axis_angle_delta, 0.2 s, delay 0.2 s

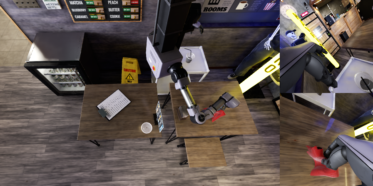R 395 -507 934, -26 -27 -93, 65 67 -37, 0, tips 15 34 124, 21 49 125, 5 49 126, -11 48 122, -28 48 110. L 579 301 1085, 26 -27 -93, -66 66 -37, 94, tips 15 8 124, 25 -101 125, 5 -102 126, -16 -101 122, -39 -98 105. Base. Camera -472 -681 2200, 17 41 -90, 93 -36 2

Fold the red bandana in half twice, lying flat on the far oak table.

right position: 0.0 0.0 0.0; thumb: 0.3 2.9 -1.2; index: -0.1 -1.7 -0.8; middle: 0.0 -0.9 -0.5; ring: 0.0 -0.1 -0.1; little: 0.0 0.0 0.0
left position: 0.0 0.0 0.0; gripper: 9.4; thumb: 0.0 -0.1 0.0; index: 0.0 0.0 0.0; middle: 0.0 0.0 -0.1; ring: 0.0 0.0 0.0; little: 0.0 -0.1 -0.1
base: 0.0 0.0 0.0
